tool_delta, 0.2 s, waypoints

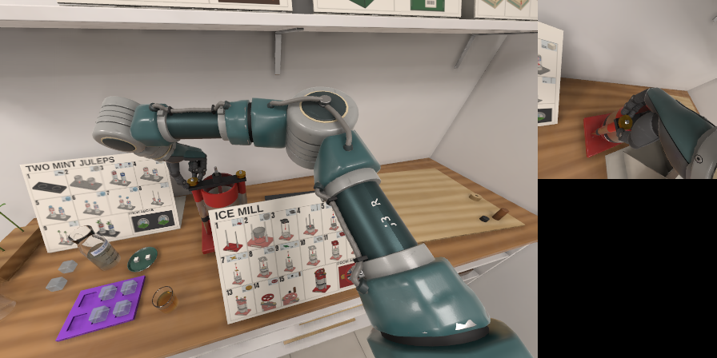R -217 308 398, 0 100 0, 40 0 92, 27, tips 16 25 124, 24 66 126, 6 69 125, -10 43 56, -22 42 51. Base. Head -14 37. Camera 572, 0 61 79, 100 0 0

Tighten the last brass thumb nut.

R499500499500500442509t499496500i500506500m500504500r500498506l501498505 B500500500
